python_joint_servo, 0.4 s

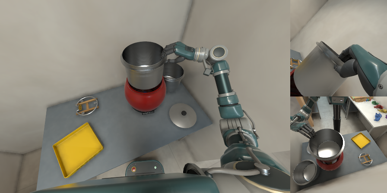R joints 32 38 -8 92 112 -69 -62, 574 -139 469, 30 67 -68, 15 67 73, 5, tips 17 40 122, 19 63 125, 3 57 124, -13 61 122, -28 63 109. Torso joints 858. Base. Head -4 56. Camera 127 -10 817, 56 -4 -83, -7 -100 0
arm.servo_j([0.565, 0.659, -0.147, 1.601, 1.962, -1.196, -1.085])
arm.gripper.move(0.005)
arm.move_thumb(0.017, 0.040, 0.122)
arm.move_index(0.019, 0.063, 0.125)
arm.move_middle(0.003, 0.057, 0.124)
arm.move_ring(-0.013, 0.061, 0.122)
arm.move_little(-0.028, 0.063, 0.109)
torso.move(0.858)
base.move(0.000, 0.000, 0.000)
head.move(-0.070, 0.976)

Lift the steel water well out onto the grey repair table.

arm.servo_j([0.502, 0.677, -0.139, 1.784, 2.060, -1.230, -1.036])
arm.gripper.move(0.000)
arm.move_thumb(0.021, 0.080, 0.096)
arm.move_index(0.020, 0.034, 0.113)
arm.move_middle(0.004, 0.047, 0.119)
arm.move_ring(-0.012, 0.055, 0.119)
arm.move_little(-0.027, 0.062, 0.109)
base.move(0.000, 0.000, -0.001)
